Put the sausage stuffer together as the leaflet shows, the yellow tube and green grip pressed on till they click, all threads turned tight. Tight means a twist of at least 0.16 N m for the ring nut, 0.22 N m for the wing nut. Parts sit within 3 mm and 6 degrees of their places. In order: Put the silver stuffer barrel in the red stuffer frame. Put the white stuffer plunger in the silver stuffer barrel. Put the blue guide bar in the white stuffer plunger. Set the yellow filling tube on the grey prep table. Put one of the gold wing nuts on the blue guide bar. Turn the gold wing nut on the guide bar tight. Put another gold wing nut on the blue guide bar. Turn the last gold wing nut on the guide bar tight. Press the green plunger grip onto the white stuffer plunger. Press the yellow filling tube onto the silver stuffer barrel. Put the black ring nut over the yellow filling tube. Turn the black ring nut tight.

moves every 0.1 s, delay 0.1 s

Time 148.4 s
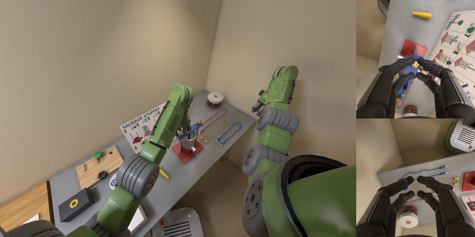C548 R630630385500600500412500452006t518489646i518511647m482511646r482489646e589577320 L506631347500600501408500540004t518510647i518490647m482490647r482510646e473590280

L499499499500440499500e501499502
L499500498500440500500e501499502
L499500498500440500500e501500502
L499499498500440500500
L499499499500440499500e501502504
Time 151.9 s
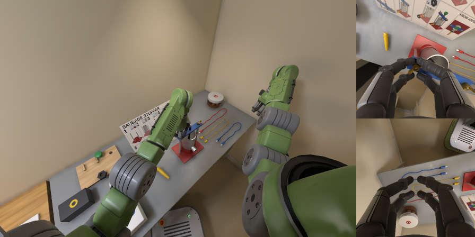C548 R630630385500600500412500452006t518489646i518511647m482511646r482489646e589577319 L506635347500600500556500583003t519509647i518490647m482491646r482510646e472583278

L499499499500531500500m500498500
L499499498500531500500
L499499499500530500500t498503501
L499499499500520499500m500497501
Lt497505501
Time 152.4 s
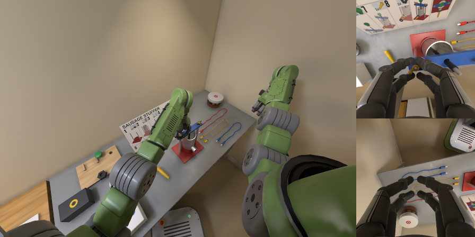C548 R630630385500600500412500452006t518489646i518511647m482511646r482489646e589577320 L506635347500600500590500544001t521507646i518490647m482491646r482510646e472583278

hold
Lt497506501m500496501
L499499499500501501500t496506502
L499498499500495501500t496506502
L499498499501490500500t496506502m500495502
L499497499501487500500t496506502m500495502
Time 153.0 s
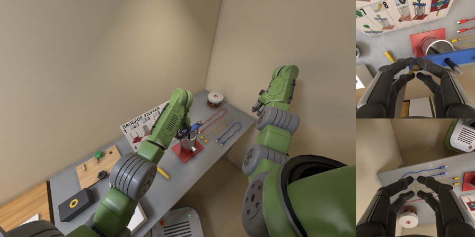C548 R630629385500600500412500452006t518489646i518511647m482511646r482489646e589577320 L506635347500600500589500546003t520509646i518490647m482491646r482510646e472583278

L499495498500487500500
L500490498500491500500m500496501
L500485498
L498482498500499500500m500499500
L495483498500498500500t501499500m500502499
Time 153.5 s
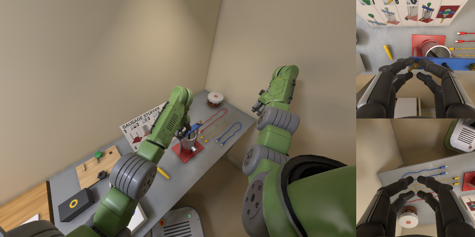C548 R630630385500600500412500452006t518489646i518511647m482511646r482489646e590577319 L506632347500600500579500562008t516514647i518490647m482487648r482510646e472583278

L486488499500493500500t502496499m500503499
L477493499500487500500t502500499i500496500m500499499r500504500
L467500499499482500500t502507499i500491500m500493499r500509500
L459505500499478500500t501513500i500486500m500487500r500514500
L451509499499473501500t500516500i500483500m500483500r500517500
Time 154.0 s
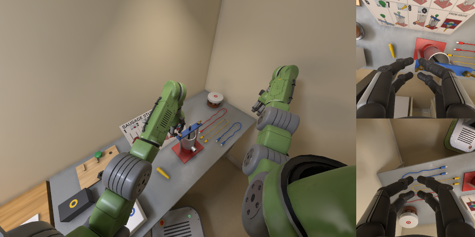C548 R630630385500600500412500452006t518489646i518511647m482511646r482489646e589577320 L497627348500600500567500574012t518514647i518487647m482486646r482513646e468581277

L445513497500468501500
L440515495500464501500t500506500
L437516492500461501500
L436517489500460501500
L437518486500459501500
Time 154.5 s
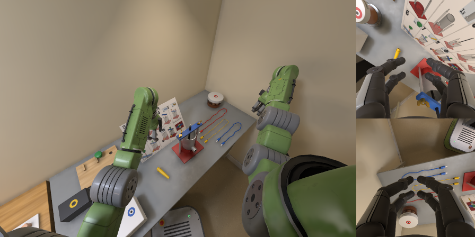C548 R630629385500600500412500452006t518489646i518511647m482511646r482489646e590577319 L468634347500600500512500599044t518530647i518470647m482470647r482530646e457593273

L436518485500459501500
L437518486500460501500
L437519489500462501500
L437520492500465501500
L437522495500468501500
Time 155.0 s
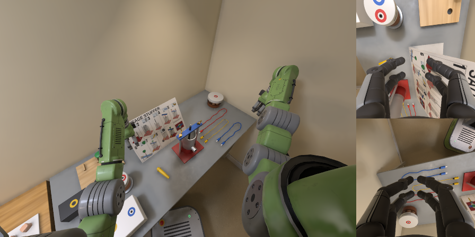C548 R630629385500600500412500452006t518489646i518511647m482511646r482489646e590577320 L435644341500600500442500581045t518530647i518470647m482469647r482530646e446603267

L438523498500470501500
L438523500500471501500
L438524502501473501500
L438524503501475501500
L439524504501476501500
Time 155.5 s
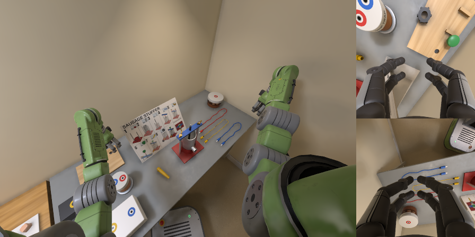C548 R630630385500600500412500452006t518489646i518511647m482511646r482489646e590577320 L402656340500600499407500538045t518530647i518470647m482469647r482530646e434611272

L443522505501478501500
L450520505501481500500
L460516504501485500500
L468512504501489501500
L476509504501492501500
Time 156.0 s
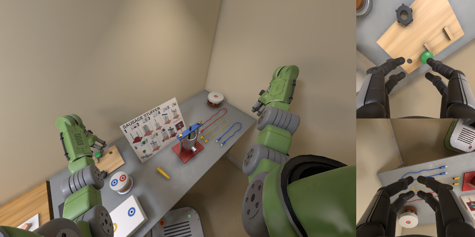C548 R631629385500600500412500452006t518489646i518511647m482511646r482489646e590577319 L374668342501600499400501500045t518530647i518470647m482469647r482530646e419612280

L482507503501494501500
L490503501501496501500
hold
hold
L501500499
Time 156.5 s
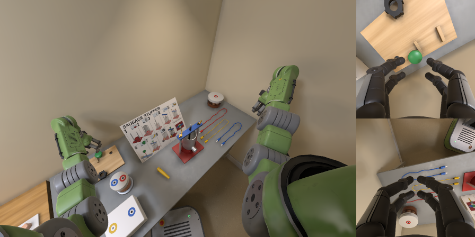C548 R631629385500600500412500452006t518489646i518511647m482511646r482489646e590577319 L366671344500600500401500490045t518530647i518470647m482469647r482530646e414610283

L501501499e500493502
L501508498e500496501
Re500498501 L501515498e501503501
L501524498
L500525499
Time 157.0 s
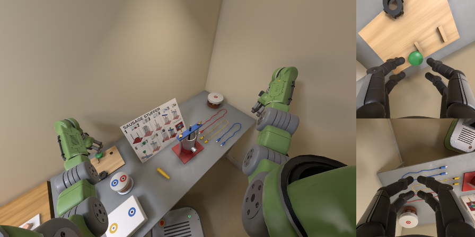C548 R630631385500600500413500452006t518489646i518511647m482511646r482489646e590578319 L367676344500600500401500490045t518530647i518470647m482469647r482530646e414612283

L499524498
L499520499
L500516499
L500513499t500497500i500503500m500503500r500498500
L500507498t500491500i500508500m500508500r500492500
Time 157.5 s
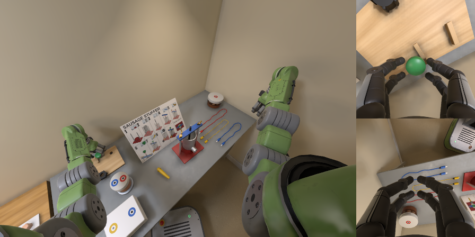C548 R631630385500600500412500452006t518489646i518511647m482511646r482489646e590577319 L367688344500600500400500490045t518530647i518470647m482469647r482530646e414614283

Lt500488500i500512500m500512500r500489500
L500499499t500495499i500507499m500507499r500493499
Lt500484493i500525490m500524491r500477491
Lt500473486i500538479m500537480r500464481
Lt500471485i500540478m500538479r500462479
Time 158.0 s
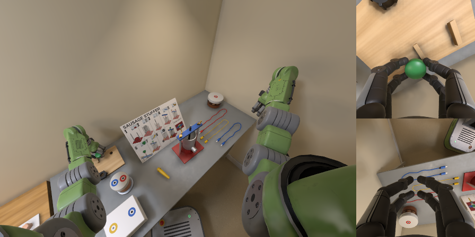C548 R631630385500600500412500452006t518489646i518511647m482511646r482489646e590577319 L367690344500600500401500490028t518522646i518478646m482479646r482521646e414614283

hold
Lt499473487r500464481
hold
hold
L500490498
L501480498
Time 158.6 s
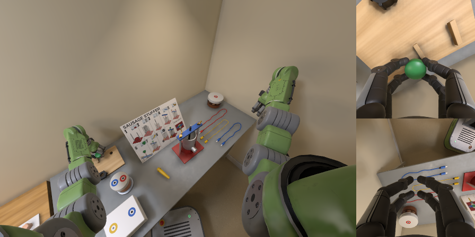C548 R631630385500600500412500452006t518489646i518511647m482511646r482489646e590577319 L367689344500600500401500490025t519520645i518479645m482480645r482519645e414614283

L506474497
L514472495500501499500t499472485i500541476m500538478r500462478
L529472491t499468482i500545471m500543473r500458473
L542473488501501498500t499465479i500549466m500547468r500454468
L553475485501501497500t499464478i500551463m500548465r500453466
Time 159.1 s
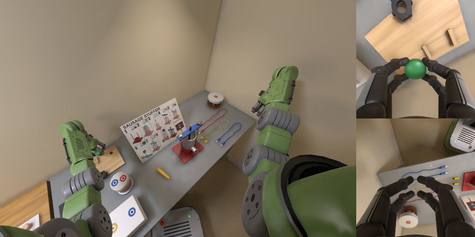C548 R631630385500600500412500452006t518489646i518511647m482511646r482489646e590577319 L376676341501600501400501491024t519519645i518479645m482481645r482519645e419616279

L560476484501502497500
L564475489501502497500
L563472495
L562469502499502498500
L561468506
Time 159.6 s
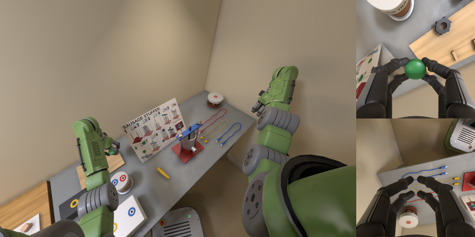C548 R630630385500600500412500452006t518489646i518511647m482511646r482489646e590577320 L407661337503600504400504493024t520519645i518479645m482481645r482519644e435620267

L560466510499502499500
L560465512498503499500
L559464514
L558463515499502500500
L557463516499502500500
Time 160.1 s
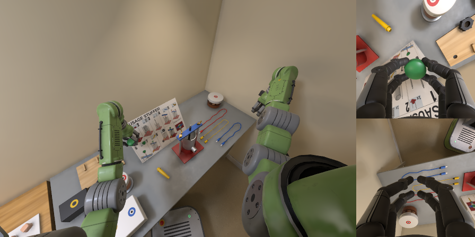C548 R630630385500600500412500452006t518489646i518511647m482511646r482489646e590577320 L439643343504600502400504497024t520519645i518479645m482481645r482519644e446610269

L556463517498503500500t498466480i501549466m501546469r501455470
L556464518499503500500t498472485i501543474m501539477r501462478
L557465517499502500500t498469483i501545471m501542473r501459475
L559467516499502500500t499466480i501549466m501546468r501455470
L561470515500503500500t499464478i501551463m501548465r501453467
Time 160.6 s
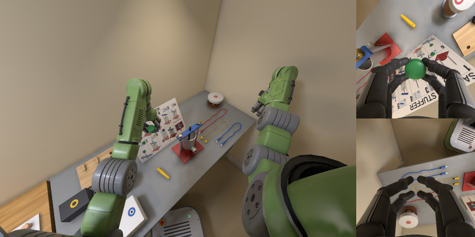C548 R630630385500600500412500452006t518489646i518511647m482511646r482489646e590577319 L470624352502600498400502501024t519519645i518479645m482481645r482519644e456591280

L563476513500504500500i501551463m501548465r501453467
L564481511500504500500i501551463m501548466r501453467e533479523
L563489508501504500500i501551462m501548465r501453467e534485519
L561497505502504500500i501551462m501548465r501453467
L552507501502504500500i501551462m501548465r501453467
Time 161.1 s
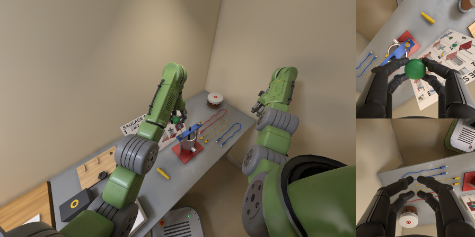C548 R630631385500600500412500452006t518489646i518511647m482511646r482489646e589578319 L503616358500600497400500508024t520519645i518479645m482481645r482518644e473578291

L541511498502503499500i501551462m501548465r501453467e523508506
L527513497502502499500i501551462m501548465r501453467
L517510497502502499500i501551462m501548465r501453467
L507506497t498466481i501549466m501546469r502456471
Lt498472486i502543474m502539477r502462478
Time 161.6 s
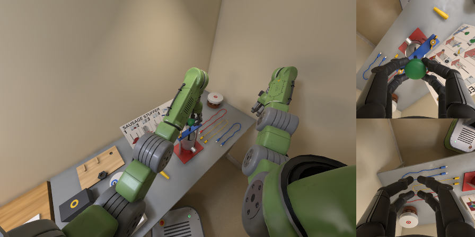C548 R630631385500600500412500452006t518489646i518511647m482511646r482489646e589578319 L521621358499600500401499513024t519519645i518479645m482481645r482518644e484580294

Lt498475488i502539478m502536480r502466482
Li502539478m502536480r502466482
Li502539478m502536480r502465482
Li502539477m502536480r502465481
Li502539477m502536480r502465481
Li502539477m502536480r502465481
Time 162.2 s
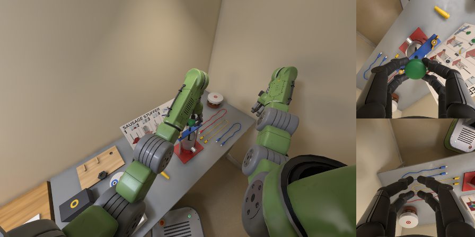C548 R630631385500600500412500452006t518489646i518511647m482511646r482489646e589578319 L521621358500600500401500513025t519520645i518479645m482481645r482519645e484581293

Li502539478m502536480r502465481
Li502539478m502536480r502465481
Li502539478m502536480r502465481
Li502539478m502536480r502465481
Li502539478m502536480r502465481
L498500499i502539478m502536480r502465481
L497502499i502539478m502536480r502465481
L498504499i502539478m502536480r502465481
L499504498i502539478m502536480r502465481
L499504498i502539478m502536480r502465481
L499504498i502539478m502536480r502465481e500501502
